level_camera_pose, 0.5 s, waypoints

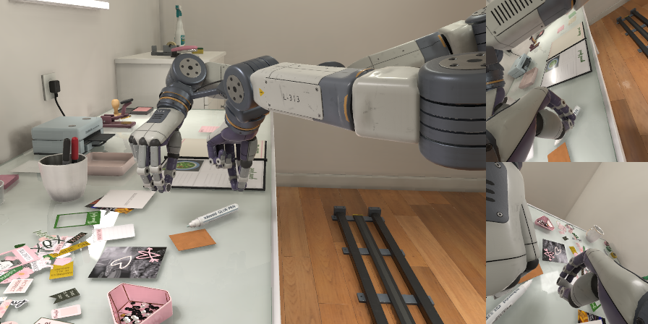R -144 271 764, 2 99 -14, -47 -12 -88, 11, tips 15 33 124, 24 59 125, 6 59 125, -10 42 56, -22 41 51. L -4 272 772, 0 100 0, 34 0 -94, 0, tips 16 -43 124, 24 -50 125, 7 -50 125, -10 -40 63, -21 -39 56. Camera 351, 0 29 96, 100 -1 0
R464568441502599486453488412011t500500500i500500500m500500500r500500500l500500500 L499568443500600500534500406000t500500500i500500500m500500500r500500500l500500500

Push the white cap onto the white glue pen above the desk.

R464568441502599486453488412000t502515495i498491498m500493497 L496572446500600500551500414030t500520501i500481501m499479500l500499503
